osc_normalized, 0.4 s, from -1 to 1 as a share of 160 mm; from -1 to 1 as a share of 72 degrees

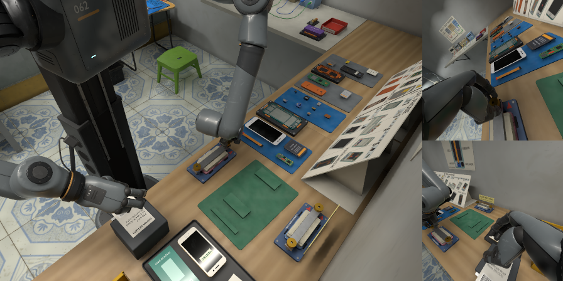R 322 -215 202, -5 58 -82, 100 7 0, 34, tips 17 21 123, 26 72 124, 6 72 125, -13 40 67. L 379 175 55, 0 4 -100, 11 -99 -4, 17, tips 17 -31 123, 25 -64 124, 6 -64 124, -14 -43 56. Base. Camera 682 -429 819, -35 57 -75, 84 54 2

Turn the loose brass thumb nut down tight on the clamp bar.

[0.000, 0.000, 0.000, 0.000, 0.000, 0.000, 0.28, 0.000, 0.000, 0.000, 0.000, 0.000, 0.000, 0.000, 0.000, 0.000, 0.000, 0.000, 0.000, -0.003, -0.002, 0.005, 0.000, 0.000, 0.000, 0.50, -0.021, 0.211, 0.081, 0.007, -0.123, 0.039, 0.000, -0.112, 0.045, 0.000, 0.000, 0.000, 0.000, 0.000, 0.000]
